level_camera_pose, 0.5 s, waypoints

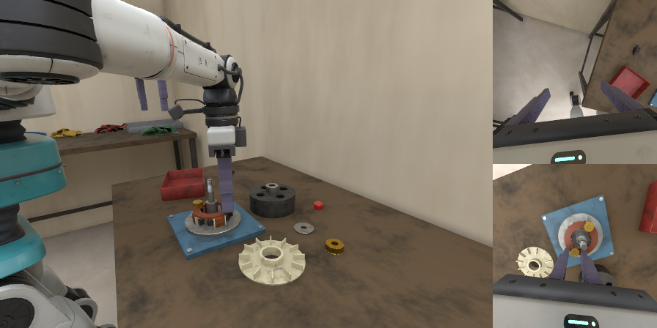R -50 230 487, 0 100 0, -4 0 100, 28. L -351 53 968, 0 100 0, 78 0 -63, 128. Base. Camera 292, -1 29 96, 100 5 0
R488558372500600500496500600028 L412513492500600500578500437128 B500500500

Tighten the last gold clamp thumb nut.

R488558372500600500449500586000
